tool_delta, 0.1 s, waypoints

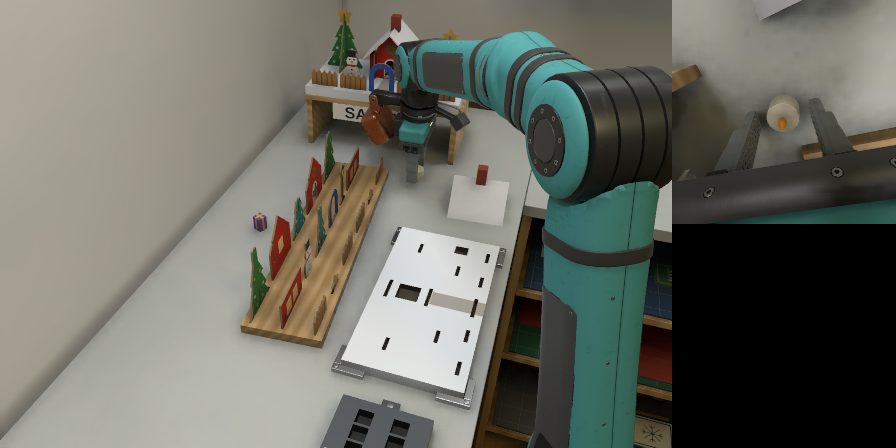R 150 654 1054, 2 100 6, -34 7 -94, 50. Camera 1497, -1 60 80, 100 1 0

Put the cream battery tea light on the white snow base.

R500500499500500501494
